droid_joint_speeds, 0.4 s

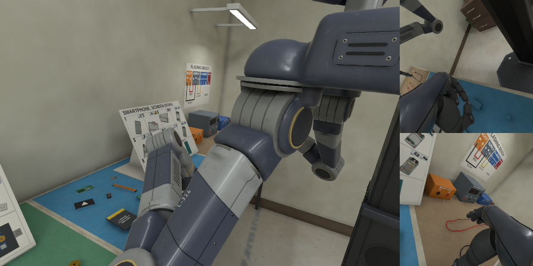R joints 86 35 -82 120 4 -74 41, 482 -359 120, 32 -12 -94, 82 -46 34, 96, tips 15 -12 123, 21 106 124, 4 106 125, -13 107 122, -28 104 102. L joints 82 49 -100 123 83 -85 -75, 282 134 54, 17 -6 -98, 39 92 1, 0, tips 18 -36 107, 19 -55 108, 6 -44 67, -10 -41 60, -22 -40 54. Torso joints 567. Base. Camera -62 542 434, 64 -72 -28, -73 -68 8

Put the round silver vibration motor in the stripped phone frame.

[0.01, 0.00, -0.01, 0.00, 0.00, 0.01, 0.00, 0.00, 0.000, 0.000, 0.000, 0.000, 0.000, 0.000, 0.000, 0.000, 0.000, 0.000, 0.000, 0.000, 0.000, 0.000, 0.000, -1.24, 0.13, 0.42, -0.39, 0.11, -0.03, -0.31, 1.00, 0.000, 0.004, 0.002, 0.000, -0.002, 0.000, 0.000, 0.001, 0.010, 0.001, 0.001, 0.008, 0.001, 0.003, 0.007, 0.001, 0.000, 0.000, 0.000]
